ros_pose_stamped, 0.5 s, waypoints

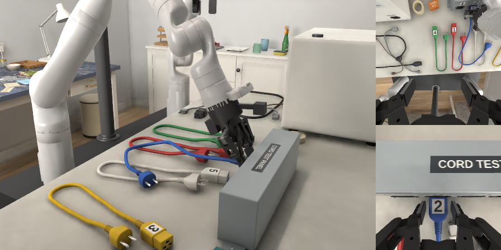R 597 -216 56, 49 3 -87, 6 -100 0, 50. L 375 -29 376, 0 0 -100, 0 -100 0, 85. Camera 868 -933 414, -48 80 -34, 86 52 1
right_pose: {position: {x: 0.5973, y: -0.2156, z: 0.0558}, orientation: {x: -0.966, y: -0.031, z: -0.256, w: 0.008}}
right_gripper: {position: 0.0499}
left_pose: {position: {x: 0.3751, y: -0.0294, z: 0.3760}, orientation: {x: -1.000, y: 0.000, z: 0.000, w: 0.000}}
left_gripper: {position: 0.0854}

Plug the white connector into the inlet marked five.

right_pose: {position: {x: 0.5811, y: -0.2196, z: 0.0859}, orientation: {x: -0.966, y: -0.037, z: -0.256, w: 0.010}}
right_gripper: {position: 0.0439}
